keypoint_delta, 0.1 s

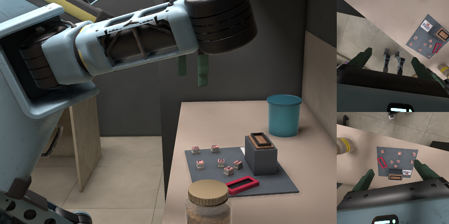R 45 238 983, 0 100 0, -36 0 93, 110. L 28 175 1283, 0 100 0, 36 0 -93, 110. Base. Camera 509, -1 32 95, 100 4 0

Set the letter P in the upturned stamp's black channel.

R499500500501499501501499501 L499500500 B502496509
